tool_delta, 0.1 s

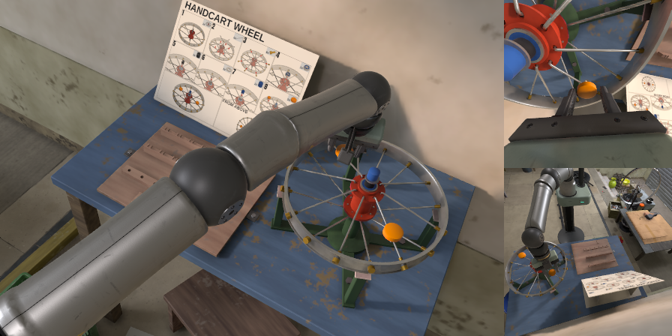R 261 748 729, 8 94 33, -97 0 24, 46. Camera 916, 6 75 66, 100 -9 0

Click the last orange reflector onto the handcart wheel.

R498499487500501500500
